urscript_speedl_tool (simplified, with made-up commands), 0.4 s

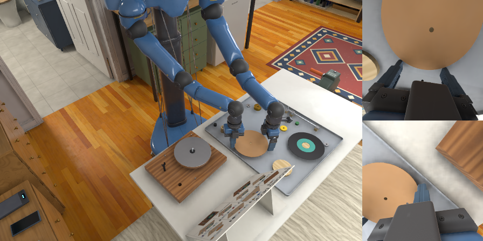R 197 1082 822, -1 98 -17, -100 -2 -4, 0. L 380 1081 836, 1 100 0, -5 0 100, 94. Base. Camera 1109, -5 73 68, 100 6 0

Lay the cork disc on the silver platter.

right: speedl(in_tool([0.052, 0.074, -0.087, 0.03, -0.02, -0.13]), a=5)
right: rq_move(255)
left: speedl(in_tool([0.078, -0.013, -0.093, 0.00, 0.00, -0.14]), a=5)
left: rq_move(0)
set_base([0.000, 0.000, 0.000])
